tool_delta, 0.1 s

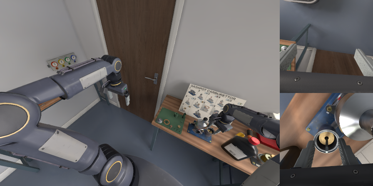R 519 648 313, 0 100 0, -25 0 97, 44. L -124 404 377, 0 100 0, -90 0 44, 110. Base. Camera 742, 0 68 73, 100 0 0

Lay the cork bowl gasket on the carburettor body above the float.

R520482473499500494500 L500500500500500500500 B500500500
